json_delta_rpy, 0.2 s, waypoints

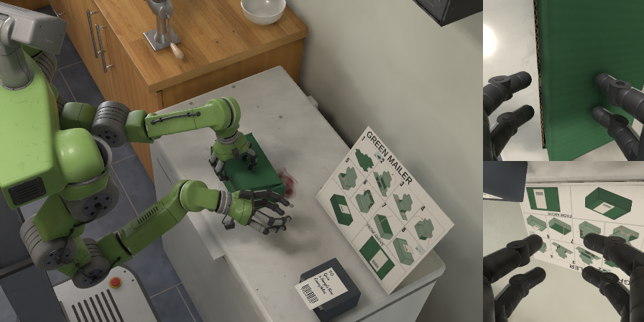R 539 -302 143, 83 -48 -30, 44 88 -18, 37, tips 18 -27 147, 18 27 146, -18 26 147, -18 -27 147. L 519 -77 102, 16 -1 -99, 98 -6 16, 59, tips 19 37 146, 18 -38 147, -18 -38 146, -18 37 146. Base. Camera -55 -1093 1623, 31 53 -79, 88 -48 2

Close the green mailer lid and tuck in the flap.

{"right": {"position": {"x": -0.5, "y": 0.0, "z": 0.3}, "grip": 0.29, "thumb": {"thumb_x": 0.0, "thumb_y": -0.1, "thumb_z": 0.0}, "index": {"index_x": 0.0, "index_y": -0.2, "index_z": 0.7}, "middle": {"middle_x": 0.0, "middle_y": 0.1, "middle_z": -0.1}, "ring": {"ring_x": 0.0, "ring_y": 0.3, "ring_z": -0.1}}, "left": {"position": {"x": -3.6, "y": 0.3, "z": -0.1}, "rotation": {"roll": -0.2, "pitch": 1.3, "yaw": 0.0}, "grip": 0.67, "thumb": {"thumb_x": 0.0, "thumb_y": 14.9, "thumb_z": -0.5}, "index": {"index_x": 0.0, "index_y": -9.6, "index_z": -0.2}, "middle": {"middle_x": 0.0, "middle_y": -9.6, "middle_z": -0.2}, "ring": {"ring_x": 0.0, "ring_y": 17.0, "ring_z": -0.4}}, "base": {"forward": 0.1, "left": -0.1, "turn_left": 0.0}}
